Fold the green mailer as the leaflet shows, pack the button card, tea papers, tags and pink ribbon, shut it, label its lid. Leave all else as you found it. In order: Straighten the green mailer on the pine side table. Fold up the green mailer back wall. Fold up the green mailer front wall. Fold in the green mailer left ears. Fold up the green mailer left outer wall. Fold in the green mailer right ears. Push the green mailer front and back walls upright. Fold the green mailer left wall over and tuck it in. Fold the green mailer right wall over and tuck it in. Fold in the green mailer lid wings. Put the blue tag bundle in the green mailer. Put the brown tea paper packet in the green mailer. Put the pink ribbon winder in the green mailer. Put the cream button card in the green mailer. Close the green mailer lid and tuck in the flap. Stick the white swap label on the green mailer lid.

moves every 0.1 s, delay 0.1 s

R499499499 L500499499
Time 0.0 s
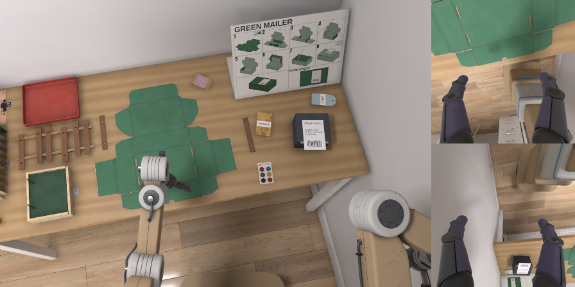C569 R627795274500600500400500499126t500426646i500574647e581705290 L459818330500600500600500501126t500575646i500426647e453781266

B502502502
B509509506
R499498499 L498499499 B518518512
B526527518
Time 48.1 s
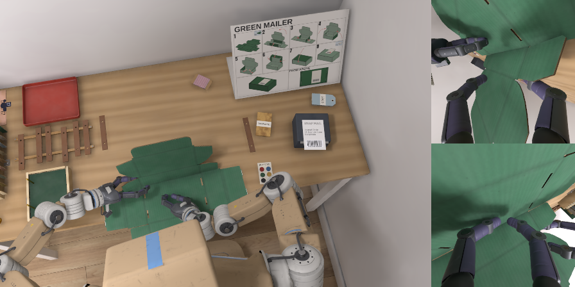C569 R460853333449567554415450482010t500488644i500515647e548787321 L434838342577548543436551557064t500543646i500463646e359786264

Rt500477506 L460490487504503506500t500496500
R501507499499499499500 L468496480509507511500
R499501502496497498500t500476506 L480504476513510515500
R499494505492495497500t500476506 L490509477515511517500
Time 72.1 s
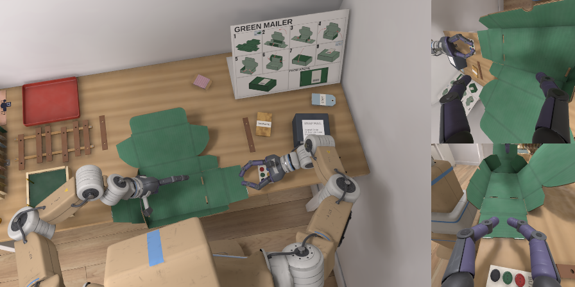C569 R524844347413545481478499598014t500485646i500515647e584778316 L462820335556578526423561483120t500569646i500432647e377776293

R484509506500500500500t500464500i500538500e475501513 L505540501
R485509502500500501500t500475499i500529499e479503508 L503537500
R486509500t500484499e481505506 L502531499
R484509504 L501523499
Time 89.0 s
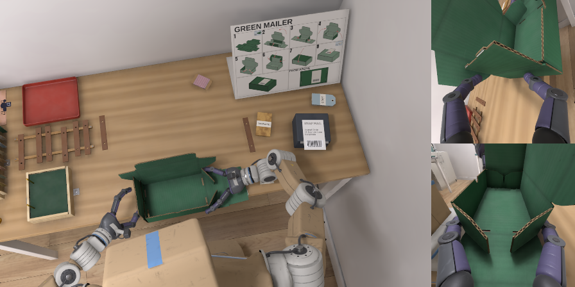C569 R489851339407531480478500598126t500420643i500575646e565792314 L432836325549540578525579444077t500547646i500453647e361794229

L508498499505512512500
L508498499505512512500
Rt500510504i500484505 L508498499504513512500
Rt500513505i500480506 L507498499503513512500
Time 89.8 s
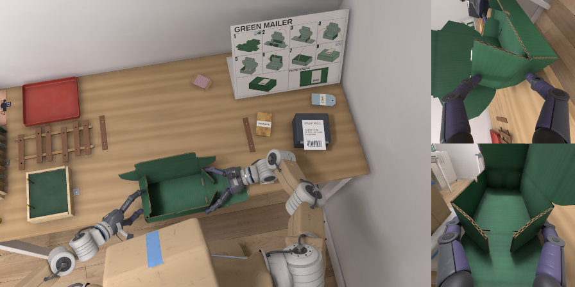C569 R489851339407531479478500598126t500420643i500574646e565792314 L437836324558548565480587454082t500550646i500452646e357791238

Lt500499500
Rt500509504i500487504
Ri500487504 L501499499
Rt500511504i500482505 L502499498501503503500t500496500i500506500
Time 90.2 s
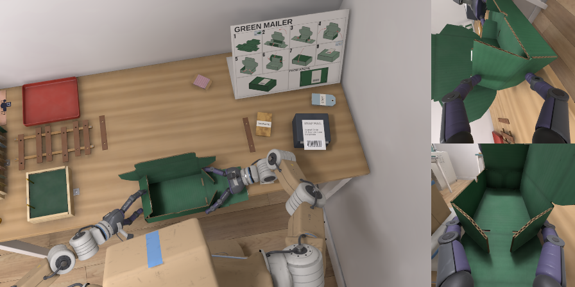C569 R489851339407531479478500598126t500420643i500575646e565792314 L438836324558549565477586455081t500549646i500452646e357791239

Rt500510504i500484505 L505500497504507508500
Ri500486505 L506501496506511512500
Rt500509504 L507502496506512514500t500498500i500505500e498497513
Ri500487504 L505503496506512514500t500498500i500505500e498497514
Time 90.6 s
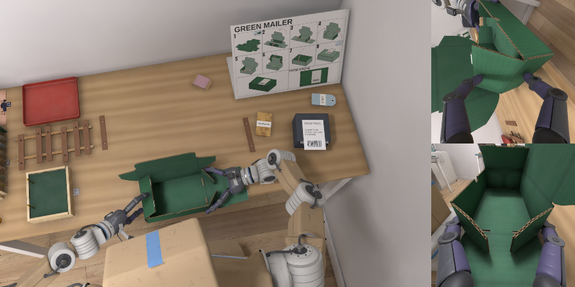C569 R489851339407531479478500598126t500420643i500575646e565792314 L439836323559552561463585463074t500545646i500455646e357791240

Rt500510504i500485505 L505504496506512515500t500498500i500505500
Rt500512505i500482506 L504504496505511515500t500495500i500505500
Rt500510504i500484505 L504504496504511515500t500495500i500505500
Ri500485505 L504505497502510516500t500495500i500505500
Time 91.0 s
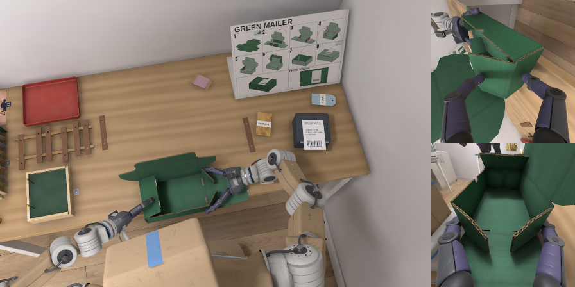C569 R489851339407531479478500598126t500420643i500574646e565792314 L441838322558558557444579476069t500542646i500457646e357790245

Ri500484505 L504506499500508517500t500495500i500500501
Rt500511504i500483505 L504506501498505518500t500495500
Ri500482505 L503506502495503518500t500495500
L503507502494501518500t500495500
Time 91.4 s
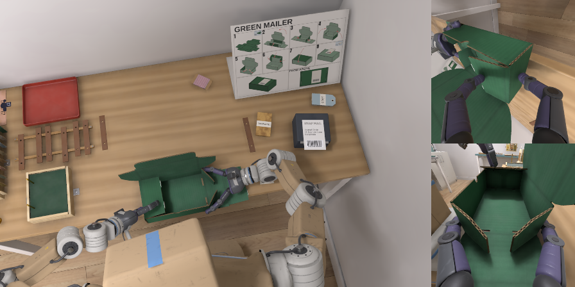C569 R489851339407531480478500598126t500420643i500574646e565792314 L442841321547572551423562485061t500535646i500457647e359791253

Rt500510504i500484505 L502508502494501519500t500500501
Ri500485505 L502509503494501519500t500498499i500506499
Rt500510504i500486504 L501510503493500519500t500496499i500510499e538494556
Rt500509504i500487504 L500512503493500519500e541488556
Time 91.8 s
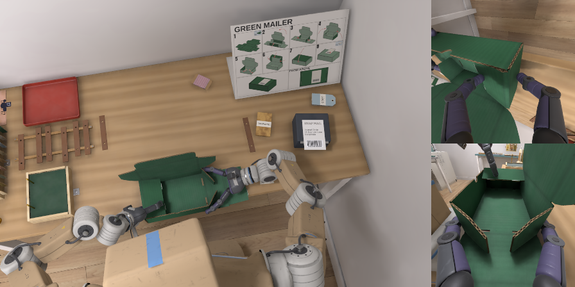C569 R489852339407531480478500598126t500420643i500574646e565792314 L442845322528585544410539483057t500532646i500458646e368791270

L501514502493500519500t500495500i500509500e542476558
L499513501495500516500t500495500i500508500e534470551
Rt500509504i500488504 L497506501497499509500t500494499i500507499e518479528
Ri500489504 Lt500494499i500507499
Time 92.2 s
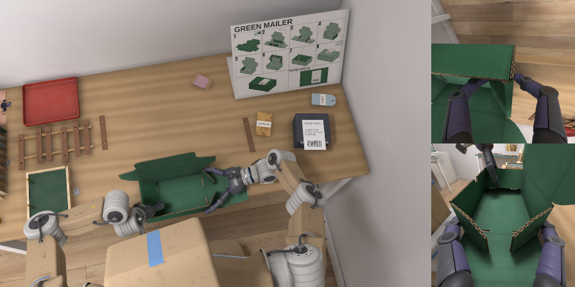C569 R489852339407531479478500598126t500419643i500574646e565792314 L442850323508592539403516482043t500526645i500467646e383784291

R499499498t500508504i500490504 Lt500495499i500508499
Lt500494499i500509499
Ri500489504 Lt500493499i500510499
Rt500512505i500483505 Lt500492498i500511498
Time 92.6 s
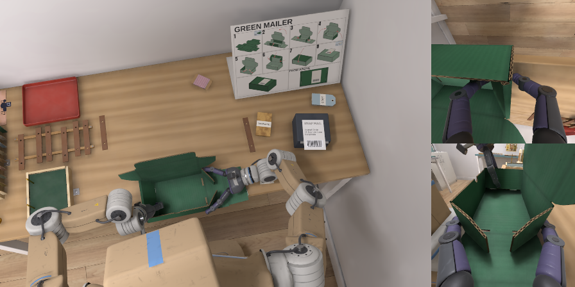C569 R489852339407531480478500598126t500419643i500575646e565792314 L442850323507592538403515481037t500524645i500470646e385782294

Lt500490498i500511498
L502499499t500490497i500510497
Rt500511504i500485505 L503498499t500487496i500511497e501496504
Rt500510504i500486505 L502498499501500496500t500486496i500511497e489493500
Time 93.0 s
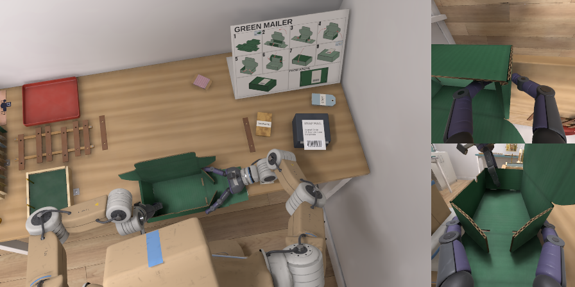C569 R489852339407531479478500598126t500419643i500574646e565792314 L441851323506592538403515481028t500522645i500477645e385782294

Ri500487504 L500497498502500490500t500485496i500510498e472496487
L498496497503500487500t500484495i500511497
Rt500512504i500483505 L497496497503500486500t500483494i500511497e460507465
Rt500511504i500482505 L497496498504500485500t500483494i500512496e463506462
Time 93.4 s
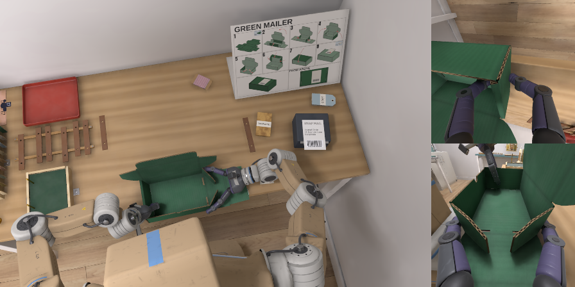C569 R489852340407531479478500598126t500420643i500575646e565792314 L441850323515591539405524481017t500517645i500483644e376780290

Ri500484505 L497497498504500485500t500483494i500512496e466503463
Ri500485505 L497497498504501485500t500484494i500512496
Rt500510504i500486504 L497497498504501486500t500484494i500514495
Rt500509504 L497497499504500486500t500484493i500517493
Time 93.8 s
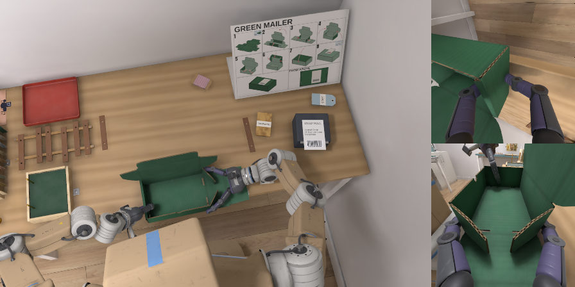C569 R489852339407531479478500598126t500420643i500574646e565792314 L439850322533584543412544482006t500509643i500487644e363782276

Ri500487504 L497498499504500486500t500484493i500521491
Ri500488504 L499499499502500495500t500484492i500523488
Rt500508504i500490504 L501499499499500507500t500484492i500525487
Ri500491504 L504499499497500514500
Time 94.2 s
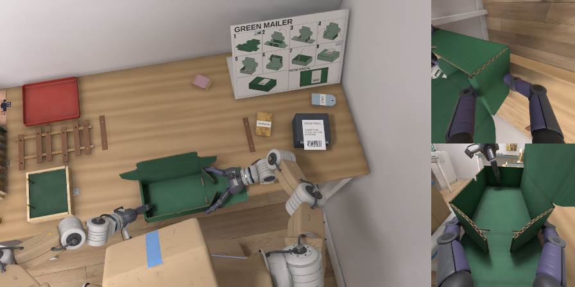C569 R489852339407531479478500598126t500420643i500574646e565792314 L438850322543578545418555483006t500508644i500485645e357782267

L505499500496500515500
L504498501498500511500
Rt500510504i500486504 L502498501
Rt500513505i500482505
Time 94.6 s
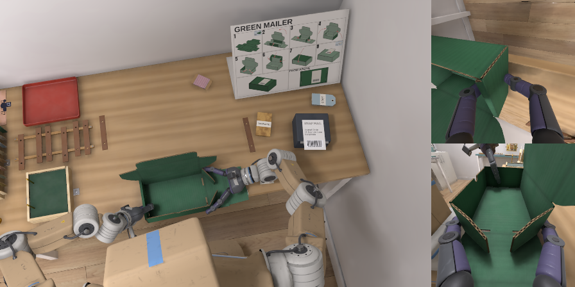C569 R489852339407531479478500598126t500419643i500575646e565792314 L438850322528586542409538482005t500508644i500487644e364782277

hold
Rt500510504i500486505
R497500497t500504501i500494502
R495500497t500499499i500501500
R495500497t500497498i500502499
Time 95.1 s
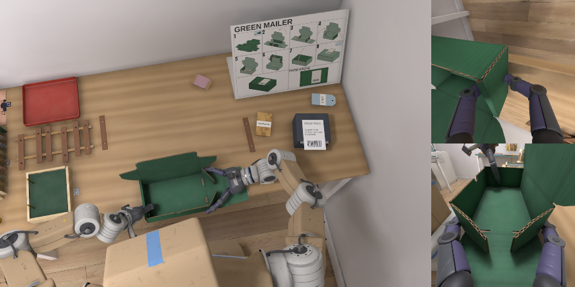C569 R489852339407531479478500598126t500420643i500575646e565792314 L438850323527587542409537482005t500508644i500487644e365782278

Rt500496497i500504498
Rt500495497i500506496
R500498498t500498499i500506496 Lt500487494i500516493
R513495500500501498500t500501501i500503498 Lt500493497i500507497
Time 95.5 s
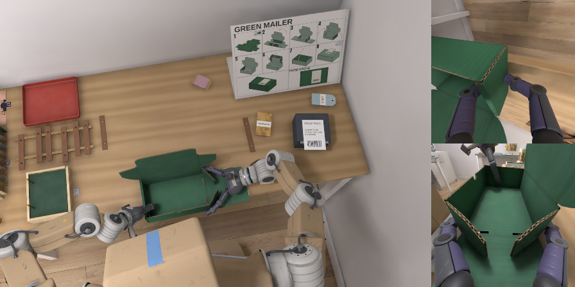C569 R488852339407531480478500598126t500415640i500580643e564793313 L439850323527586542409537482005t500508644i500487644e365782278

R530490501501501496500t500503502 Lt500494498i500506498
R537482495502501493500t500503502i500499501
R534475486502501490500 Lt500492497i500509497
R527470479503501487500
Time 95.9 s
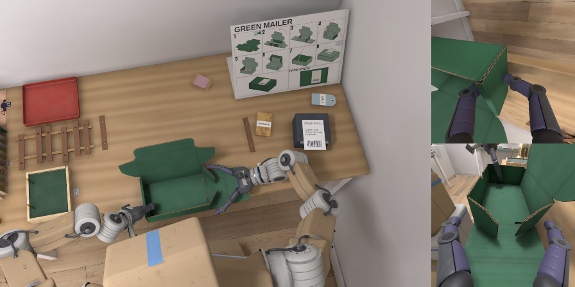C569 R499848338410539482480500598126t500417641i500583641e575793309 L439850323527586542409537482007t500508645i500485645e365782278

R521468475504500486500e541489475
R511477481503499491500e526488487 Li500511496
R503488490
R499496497
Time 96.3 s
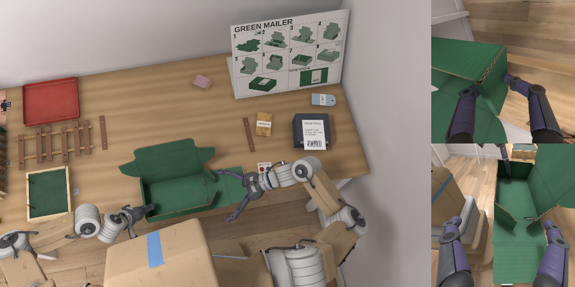C569 R507838330417554484481499598126t500417642i500582642e592790297 L439850322527586542409537482006t500508645i500485645e365782278

hold
Rt500504502i500496503
R494489501508496499500t500512505i500487505
R487479504517491498500i500486504
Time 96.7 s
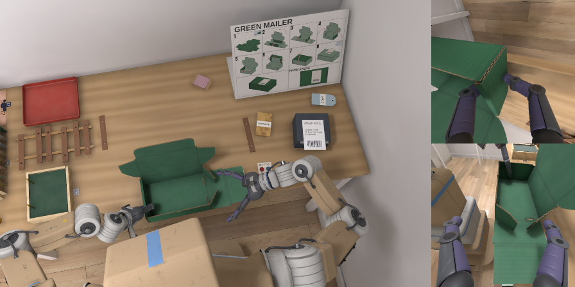C569 R506838330417553484480499598126t500420643i500580643e592790297 L439850323527587542409537482006t500508645i500485645e365782278

R483473504523488497500t500509502i500488502
R483473502524487496500i500487500e497490516
R483476499524486496500t500503500i500488500e498487518
R482480496523485496500t500507500i500488500e494489519
